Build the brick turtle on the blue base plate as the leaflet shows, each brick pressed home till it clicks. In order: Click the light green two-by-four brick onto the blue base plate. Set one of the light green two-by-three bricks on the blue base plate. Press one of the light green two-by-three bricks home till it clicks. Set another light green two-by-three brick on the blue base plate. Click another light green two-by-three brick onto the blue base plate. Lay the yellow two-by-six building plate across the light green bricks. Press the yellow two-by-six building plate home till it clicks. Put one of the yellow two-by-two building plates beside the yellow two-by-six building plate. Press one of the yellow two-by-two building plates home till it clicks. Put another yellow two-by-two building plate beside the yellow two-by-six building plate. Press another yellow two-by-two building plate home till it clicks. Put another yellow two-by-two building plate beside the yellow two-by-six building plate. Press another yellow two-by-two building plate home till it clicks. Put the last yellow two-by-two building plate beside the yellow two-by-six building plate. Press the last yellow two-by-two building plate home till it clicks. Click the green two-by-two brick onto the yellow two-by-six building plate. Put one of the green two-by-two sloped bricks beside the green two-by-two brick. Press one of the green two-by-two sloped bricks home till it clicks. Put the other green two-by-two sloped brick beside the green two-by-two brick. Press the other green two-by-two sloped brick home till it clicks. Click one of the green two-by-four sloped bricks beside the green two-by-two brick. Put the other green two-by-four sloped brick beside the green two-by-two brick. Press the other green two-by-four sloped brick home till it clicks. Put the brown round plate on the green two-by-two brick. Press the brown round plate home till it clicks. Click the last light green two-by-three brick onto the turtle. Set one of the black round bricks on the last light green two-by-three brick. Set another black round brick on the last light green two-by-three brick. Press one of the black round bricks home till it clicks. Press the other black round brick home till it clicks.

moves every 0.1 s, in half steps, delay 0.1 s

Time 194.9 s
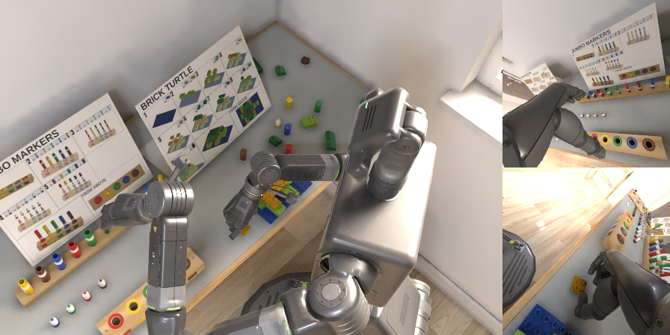C558 R504857423497599512441507420023t516520607i516574608m506544574r490540566l478539559e590827454 L444783386500600500595500468096t515512623i521394624m504394625r487393622l472396602e470775310

hold
hold
R501498503494494499500t500498500i500502500
R501498503486490497500
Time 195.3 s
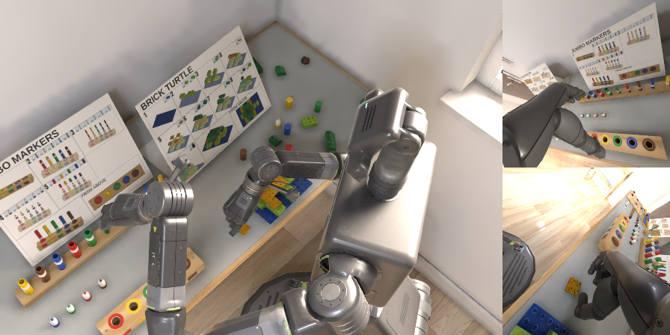C558 R504856422497599511441507419023t516520607i516574608m506544574r490540566l478539559e589827454 L444783386500600500595500468096t515512623i521394624m504394625r487393622l472396602e470775310

R502500505484488496500t500498500
R502500505485488494500
R501500503490492497500
hold
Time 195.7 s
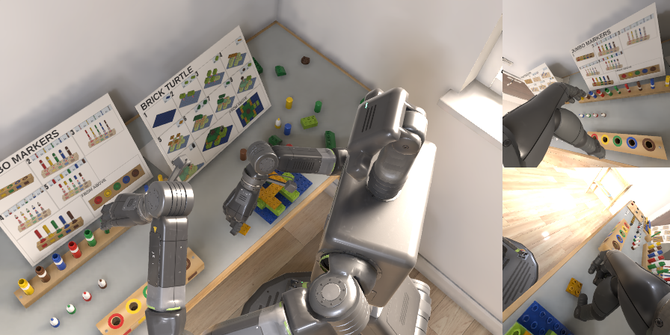C558 R505856423500600501448501414026t516518607i516576608m506544574r490540566l478539559e587827457 L444783386500600500595500468096t515512623i521394624m504394625r487393622l472396602e470775310

hold
hold
hold
hold
Re495488536
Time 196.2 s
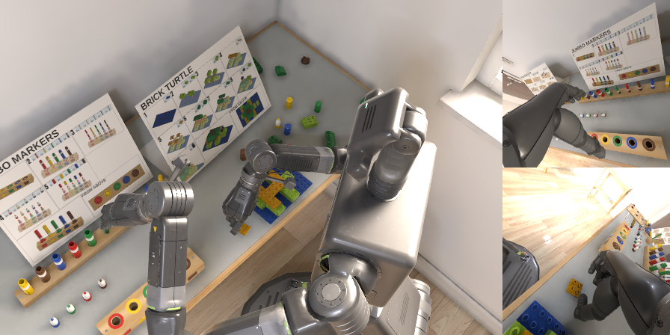C558 R505856423500600500449500414026t516518607i516576608m506544574r490540566l478539559e588827457 L444783386500600500595500468096t515512623i521394624m504394625r487393622l472396602e470775310

Re489472576
Re483460595
Re478454592
Re474452586
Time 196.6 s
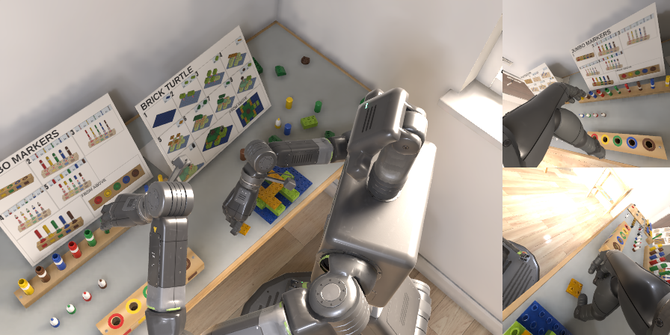C558 R505856423500600500449500414026t516518607i516576608m506544574r490540566l478539559e586822469 L444783386500600500595500468096t515512623i521394624m504394625r487393622l472396602e470775310

Re471448580
Re467446571
Re466444563
Re463444557
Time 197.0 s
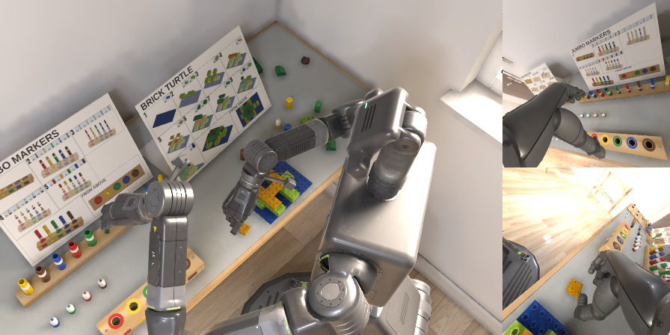C558 R505856423500600500449500414026t516518607i516576608m506544574r490540566l478539559e578809488 L444783386500600500595500468096t515512623i521394624m504394625r487393622l472396602e470775310

Re461444552
Re460446545
Re460446537
Re460446533
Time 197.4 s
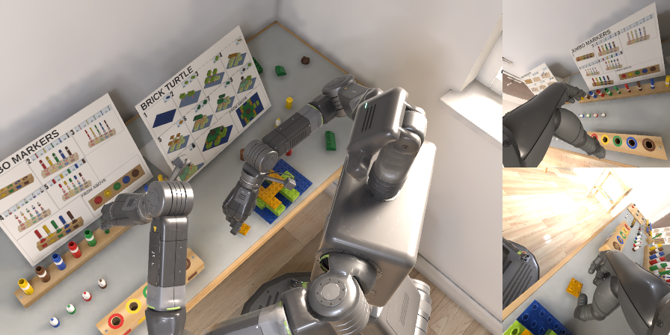C558 R505856423500600500449500414026t516518607i516576608m506544574r490540566l478539559e571798498 L444783386500600500595500468096t515512623i521394624m504394625r487393622l472396602e470775310

Re458446527
Re458448523
Re457448520
Re458448516
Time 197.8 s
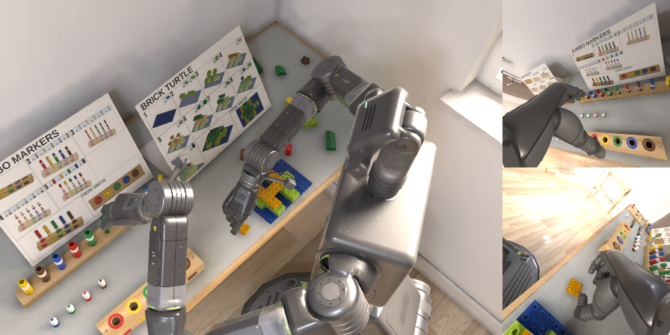C558 R505856423500600500449500414026t516518607i516576608m506544574r490540566l478539559e562788503 L444783386500600500595500468096t515512623i521394624m504394625r487393622l472396602e470775310

Re462454511
hold
hold
hold
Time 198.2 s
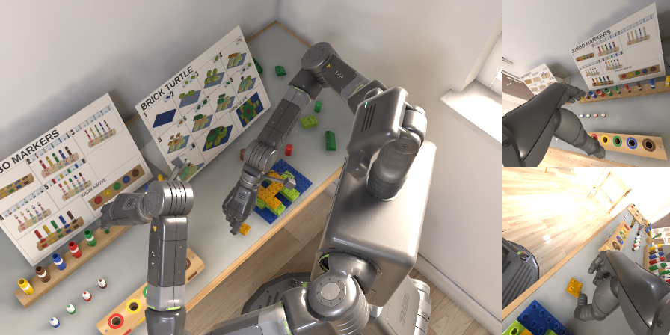C558 R504856423500600500449500414026t516518607i516576608m506544574r490540566l478539559e558782505 L444783386500600500595500468096t515512623i521394624m504394625r487393622l472396602e470775310

hold
R503532499500502500500
R502562501
R504564500501502498500
R500540500500502500500
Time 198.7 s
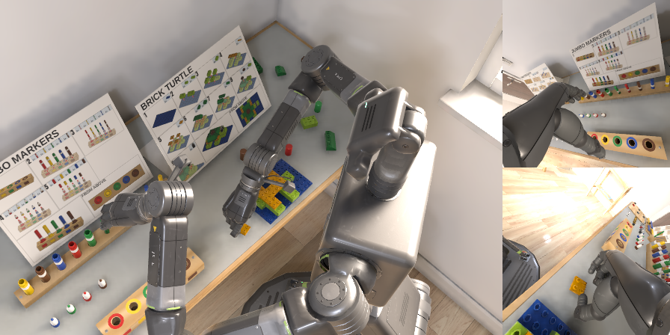C558 R505864423500600500448500415026t516518607i516576608m506544574r490540566l478539559e558786502 L444783386500600500595500468096t515512623i521394624m504394625r487393622l472396602e470775310

R501518498
R503506499
hold
hold
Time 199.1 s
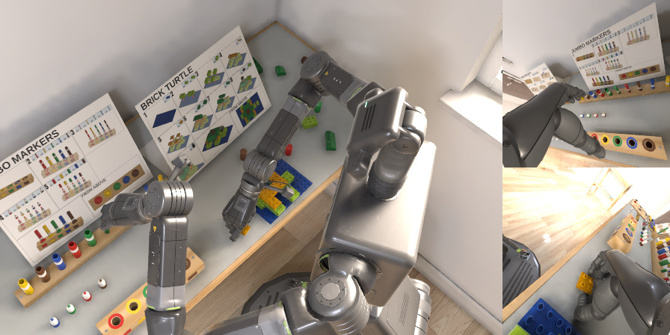C558 R505867423500600500447500415026t516518607i516575607m506544574r490540566l478539559e558787502 L444783386500600500595500468096t515512623i521394624m504394625r487393622l472396602e470775310

Rt501505499i501495500
hold
Rt500504500
Rt500502500i500495500
hold
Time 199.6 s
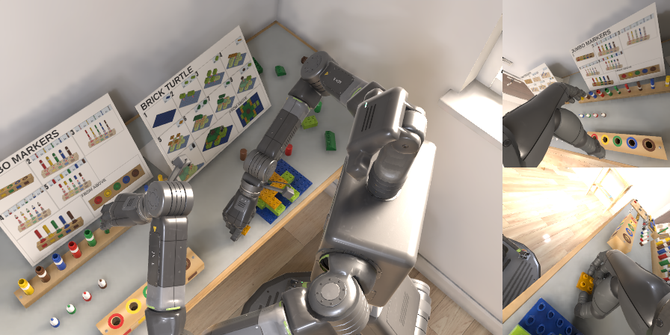C558 R505867423500600500447500415020t517523606i517571607m506544574r490540566l478539559e558787502 L444783386500600500595500468096t515512623i521394624m504394625r487393622l472396602e470775310

Rt500501500i500496501
Rt500502500i500500501
Rt500503499i500497499m500500499r500500499
Rt500507498i501493497m500500497r500500497l500500497
Rt501510496i502489495l501500497
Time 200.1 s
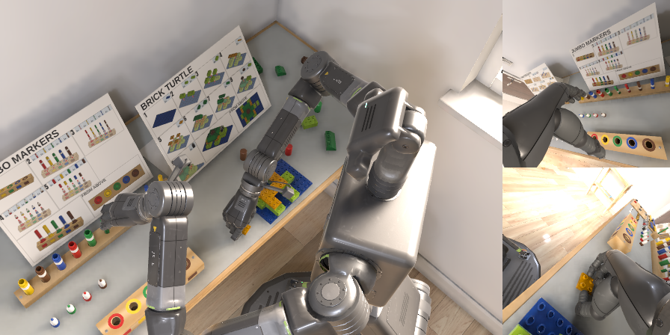C558 R505867423500600500447500415016t517525606i517567607m506544573r491540565l478539559e558787502 L444783386500600500595500468096t515512623i521394624m504394625r487393622l472396602e470775310

Rt501509497m500500497r500500497
Rt501511496i502488495m500500497r500500497l501501498
Rm500500497l501500498
Rm500500497r499500497l500500498
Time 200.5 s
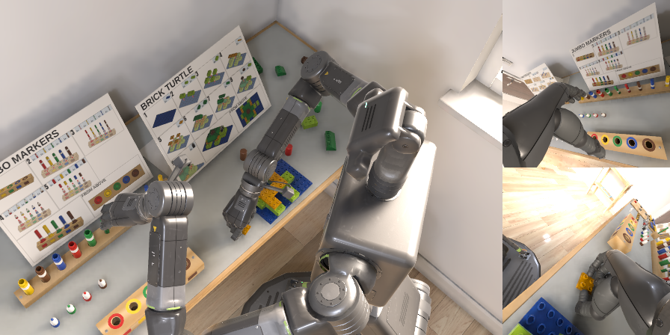C558 R505867423500600500447500415016t517525606i517568607m506544569r491540561l479540555e558787502 L444783386500600500595500468096t515512623i521394624m504394625r487393622l472396602e470775310

Rm500500497r499500497l500500498
R501498498
R501486498t501511496i502487495m500500497r500501497l500501498
R502470501
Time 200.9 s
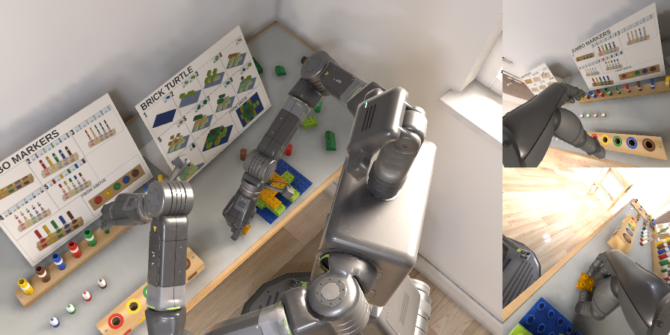C558 R505867423500600500447500415015t517525607i517567607m506544566r490540558l479540553e558787502 L444783386500600500595500468096t515512623i521394624m504394625r487393622l472396602e470775310

R514452512500502500500m500500497l500501498
R531444526502506501500
R555448545502512501500m500501498r500501499l500501499
R576460561502514501500
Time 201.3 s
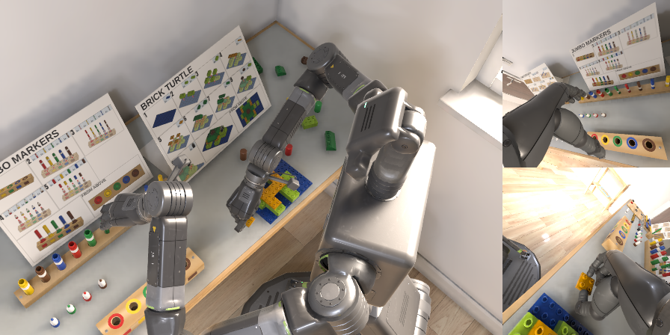C558 R508858427500600501445500417015t517525607i517567608m506544563r490541557l478541551e562783505 L444783386500600500595500468096t515512623i521394624m504394625r487393622l472396602e470775310

R587474574500516500500
R590486578500516500500r500502499
R587498574501514498500
R582506567503512499500
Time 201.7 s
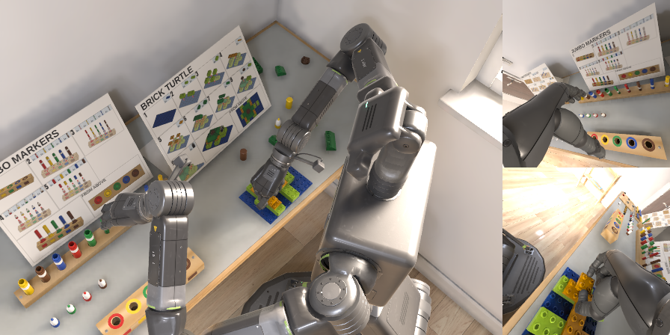C558 R528854444500600501435501424016t517525607i517567608m506545562r490543556l478542551e589768513 L444783386500600500595500468096t515512623i521394624m504394625r487393622l472396602e470775310

R565512553503510499500
R547514539501508498500
R525510520501506498500
R510504507
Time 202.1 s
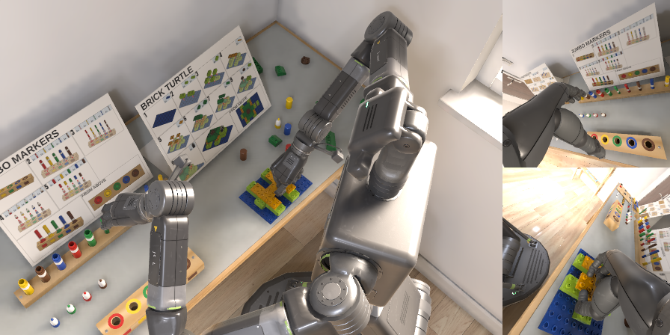C558 R538856452500600502431501428016t517525607i517567608m506545562r490543556l478542551e598761513 L444783386500600500595500468096t515512623i521394624m504394625r487393622l472396602e470775310

hold
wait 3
R499498497
R497498496
hold
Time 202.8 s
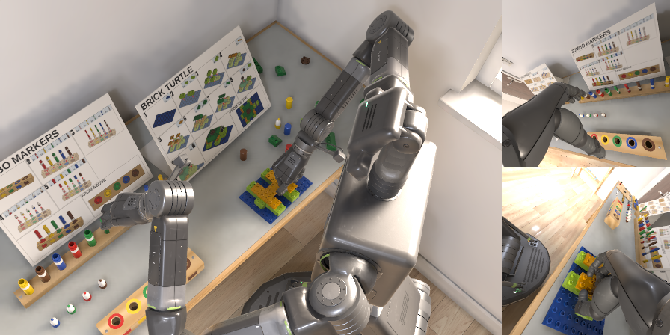C558 R538856452500600502430502428016t517525607i517567608m506545562r490543556l478542551e598761513 L444783386500600500595500468096t515512623i521394624m504394625r487393622l472396602e470775310

hold
R499498497
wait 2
R501508498497498494500
R500514500492498489500
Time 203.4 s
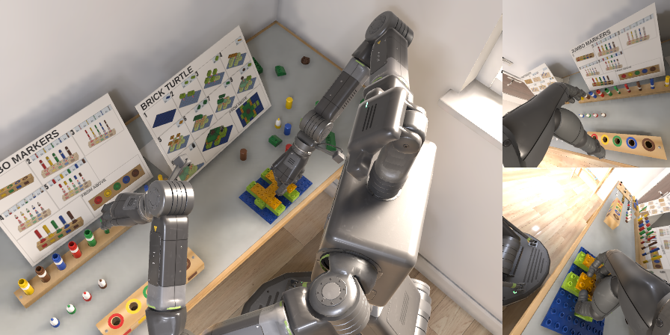C558 R538856452500600502430502428016t517525607i517567608m506545562r490543556l478542551e598761513 L444783386500600500595500468096t515512623i521394624m504394625r487393622l472396602e470775310

R497514501494498490500
R496508500
R498506499
R500506500
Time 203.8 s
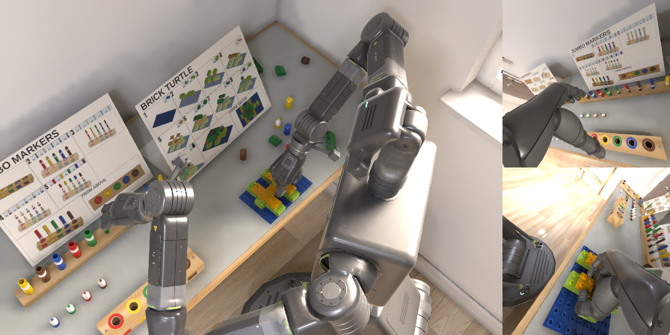C558 R538859452506600499431503427016t517525607i517567608m506545562r490543556l478542551e595763513 L444783386500600500595500468096t515512623i521394624m504394625r487393622l472396602e470775310

R502504501500498500500
R502500501500496500500
R500500500500502500500
R497500496502508501500
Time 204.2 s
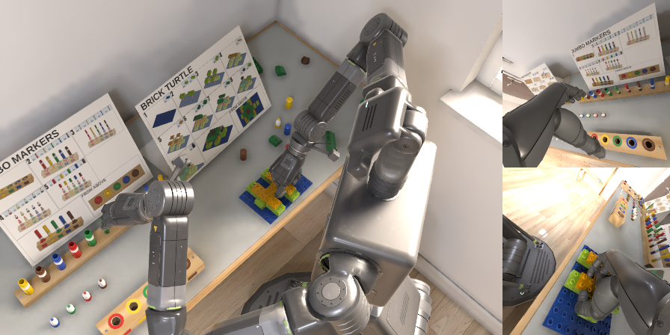C558 R538860453506600499432503426016t517525607i517567608m506545562r490543556l478542551e595763513 L444783386500600500595500468096t515512623i521394624m504394625r487393622l472396602e470775310

R496500495502502501500
R497500494500494500500
R499500497
R503502499500500500500
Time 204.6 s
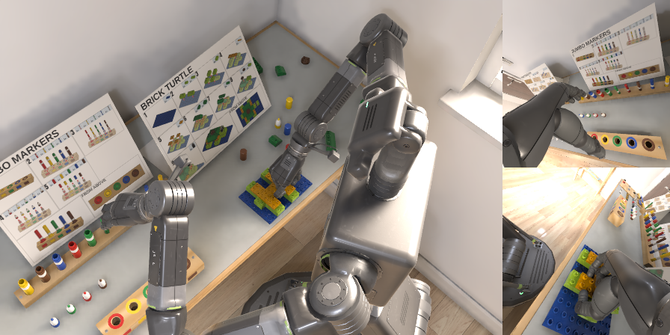C558 R537860452506600499432503426016t518525607i517567608m506545562r490543556l478542551e594764513 L444783386500600500595500468096t515512623i521394624m504394625r487393622l472396602e470775310

R504508502500504500500
R504514502
R504514500
Rt499511496
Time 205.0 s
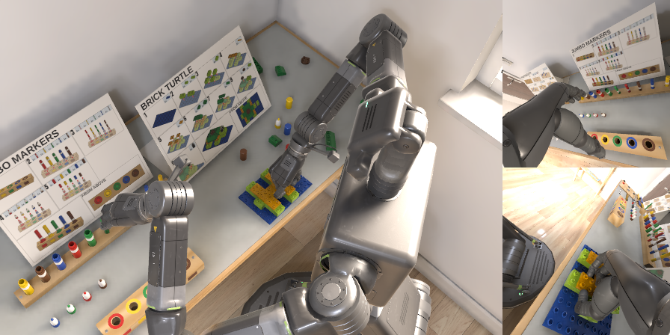C558 R538861452505600499431503427015t517526606i517566607m506545562r490543556l478542551e594764513 L444783386500600500595500468096t515512623i521394624m504394625r487393622l472396602e470775310

R502500501
R502496501
R502496501
hold
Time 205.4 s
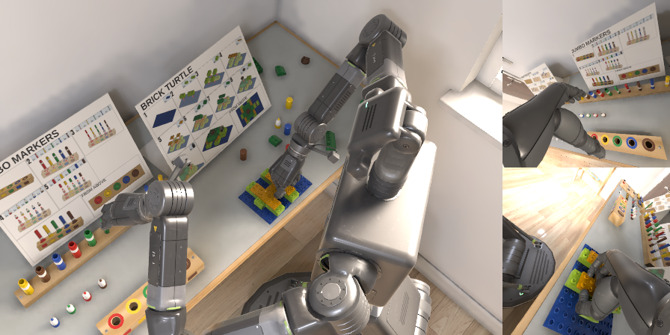C558 R538861452506600499431503427015t517526606i517566607m506545562r490543556l478542551e595764513 L444783386500600500595500468096t515512623i521394624m504394625r487393622l472396602e470775310

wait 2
R499496497t500505498i501494498
Rt501500500i500499500
Rt500499500i500501500
R501496498t500498500i500501500
R501490498t499497500i500501499
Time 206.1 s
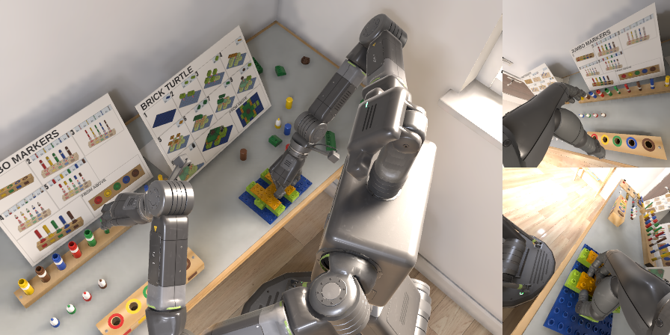C558 R538861452506600499431503427017t517525607i517568608m506545562r490543556l478542551e595764513 L444783386500600500595500468096t515512623i521394624m504394625r487393622l472396602e470775310

R501484498t499497500i500502499
R501478498t499496500i499505500m500499504r500498504l501498502
R501476498m500498507l500499503
R501482498t500499500m500499508r500498507l501498506
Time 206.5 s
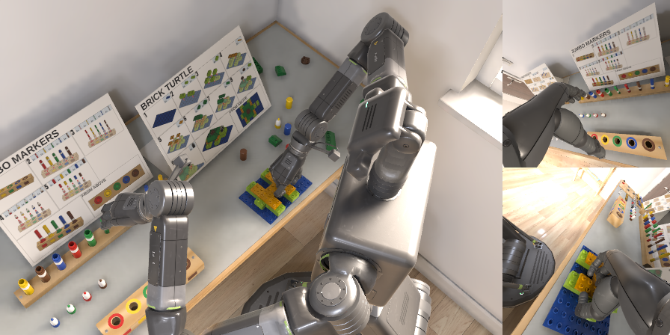C558 R538858452506600499431503427022t516521607i517572607m506544564r490542557l478541552e596762513 L444783386500600500595500468096t515512623i521394624m504394625r487393622l472396602e470775310

Rm500500507r500500504l500500504
Rm500500505r500500503l500500502
R498498499r500500502l500500502
hold
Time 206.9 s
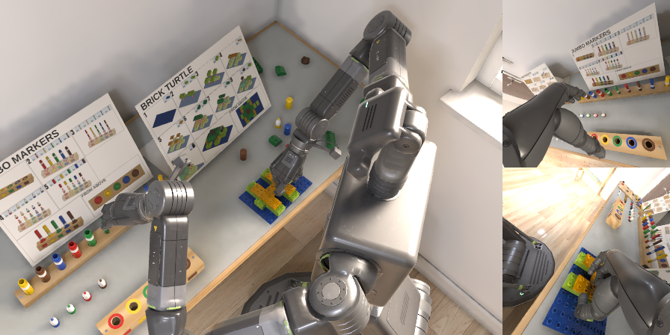C558 R538856452506600499431503427023t516520607i516574608m506543573r490541563l478540557e597761513 L444783386500600500595500468096t515512623i521394624m504394625r487393622l472396602e470775310

Rm500500501r500500502
R501500498t501506499i500494500r500499502l501499502
Rt501512499i501489500
R500502500i501488500
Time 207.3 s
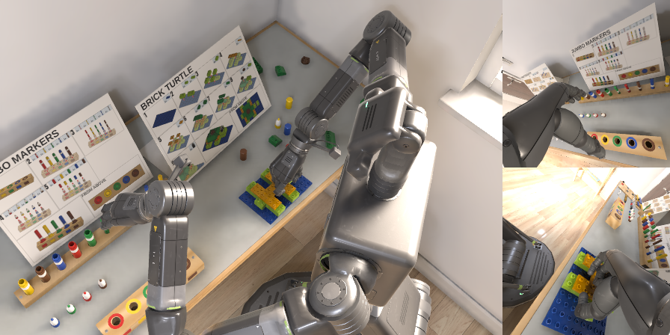C558 R538856452506600499431503427019t516523607i517571608m506543574r490540565l479539559e597761513 L444783386500600500595500468096t515512623i521394624m504394625r487393622l472396602e470775310

R500502500t501508500i501490500
R500502500i501495500
R501502498t500503500i500497500
R501502498t500496500i500498499
